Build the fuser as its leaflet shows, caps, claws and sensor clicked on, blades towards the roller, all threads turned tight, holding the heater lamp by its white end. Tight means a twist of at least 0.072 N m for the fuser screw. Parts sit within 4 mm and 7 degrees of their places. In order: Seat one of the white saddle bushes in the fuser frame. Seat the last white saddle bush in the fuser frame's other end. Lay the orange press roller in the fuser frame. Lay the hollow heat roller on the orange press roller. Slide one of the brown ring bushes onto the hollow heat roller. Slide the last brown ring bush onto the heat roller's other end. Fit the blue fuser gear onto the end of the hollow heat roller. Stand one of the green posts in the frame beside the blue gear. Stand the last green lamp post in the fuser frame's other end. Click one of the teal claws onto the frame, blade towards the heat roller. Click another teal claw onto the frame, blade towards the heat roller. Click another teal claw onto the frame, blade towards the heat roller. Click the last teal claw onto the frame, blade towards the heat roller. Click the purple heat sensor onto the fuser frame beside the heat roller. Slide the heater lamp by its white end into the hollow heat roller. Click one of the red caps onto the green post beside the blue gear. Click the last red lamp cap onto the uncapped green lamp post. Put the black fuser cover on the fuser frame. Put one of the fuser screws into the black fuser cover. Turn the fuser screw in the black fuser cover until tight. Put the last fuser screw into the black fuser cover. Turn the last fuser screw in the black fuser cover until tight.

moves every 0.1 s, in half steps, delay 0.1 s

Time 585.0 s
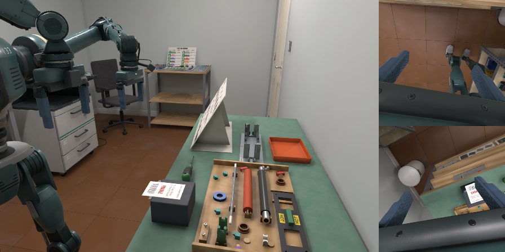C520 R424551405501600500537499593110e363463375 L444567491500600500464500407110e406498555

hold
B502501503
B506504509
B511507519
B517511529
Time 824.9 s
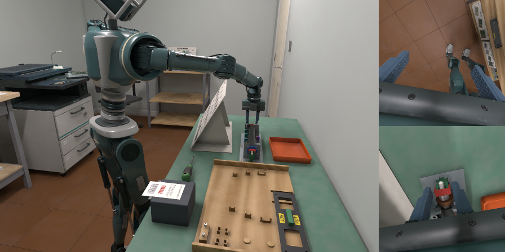C520 R580615568500600499598500478035e534535515 L432567665500600500563500422110e358498664

R498466496500502500492
R497466478500510500500
R495468454500520500500
R490470424500532500500
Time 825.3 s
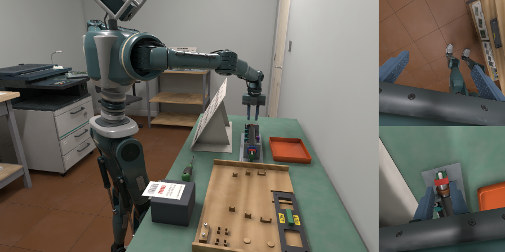C520 R579608565500600499596499473027e534530511 L432567665500600500563500422110e358498664

R486472401500544502500e494470400
R483482383500552502500e484474389
R483494375500556502500
R483502371500556500500
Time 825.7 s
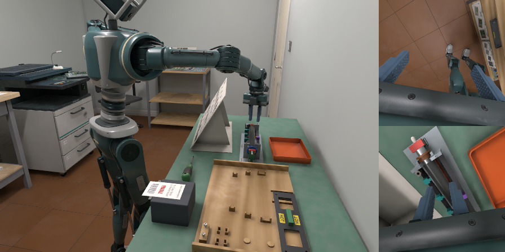C520 R576603544500600499583499444027e533525491 L432567665500600500563500422110e358498664

R483504371500556500500
R483502373500558500500
R483500373500558502500
R483502373500556502500
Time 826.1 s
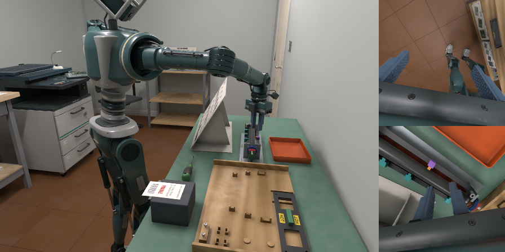C520 R573604517500600500553500415027e525524468 L432567665500600500563500422110e358498664

R483502373500556500500
R483502379500554500500
R486502391500548500500
R489506410500538502500
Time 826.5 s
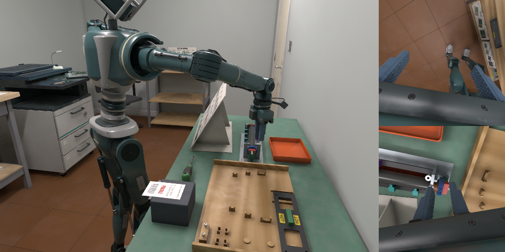C520 R569604491500600500515500401027e512526452 L432567665500600500563500422110e358498664

R490512428498532500500
R490524430498532500500
R490534426500532500500
R492532436500528500500
